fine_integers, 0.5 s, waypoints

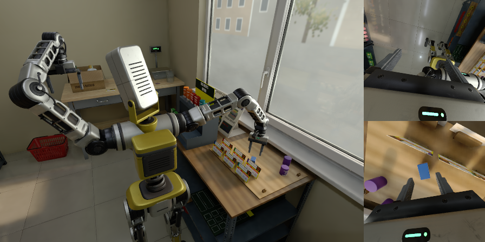R -23 -668 106, -14 18 -97, 80 60 0, 56. L 271 299 584, 0 0 -100, 0 -100 0, 110. Base. Camera -731 174 874, 80 -37 -48, -42 -91 0
-2319,-66779,10556,-13142,-26236,-1491,5592,27143,29864,58400,31414,3,5,11000,0,0,0

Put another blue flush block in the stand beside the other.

-2941,-66053,5841,-13258,-26182,-1504,5592,27150,29836,58404,31416,3,4,11000,-6,0,0
